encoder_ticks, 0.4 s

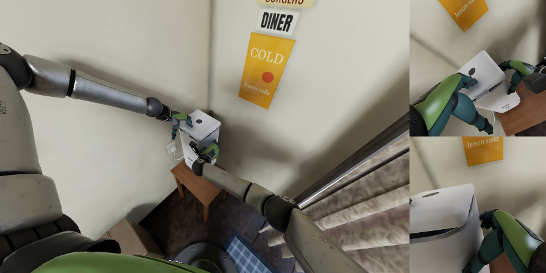R joints 47 -9 -88 56 -20 -67 153, 616 175 809, 59 48 -64, 72 -68 16, 96, tips 15 -19 119, 21 106 124, 4 88 125, -12 91 122, -28 93 108. L joints -60 130 28 103 74 -16 41, 568 289 942, 0 0 -100, -92 40 0, 96, tips 15 12 123, 21 -105 124, 4 -106 125, -13 -107 122, -28 -104 102. Camera 125 25 1451, 64 21 -74, 31 -95 0
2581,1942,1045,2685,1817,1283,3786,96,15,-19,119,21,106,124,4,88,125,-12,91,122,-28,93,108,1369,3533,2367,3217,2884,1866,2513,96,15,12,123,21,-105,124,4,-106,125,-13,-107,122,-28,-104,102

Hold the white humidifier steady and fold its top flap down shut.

2582,1941,1046,2682,1817,1287,3786,96,15,-17,119,21,103,125,4,86,125,-12,92,121,-28,93,108,1355,3532,2372,3213,2866,1867,2526,96,15,12,123,21,-106,124,4,-106,125,-13,-107,122,-28,-104,102
